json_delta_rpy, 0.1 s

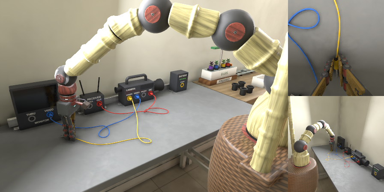R 604 519 20, 4 3 -100, -70 71 0, 12. Base. Camera -187 670 529, 76 -52 -39, -55 -83 2

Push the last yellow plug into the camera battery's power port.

{"arm": {"position": {"x": 0.5, "y": -2.6, "z": 5.2}, "grip": 0.00}}
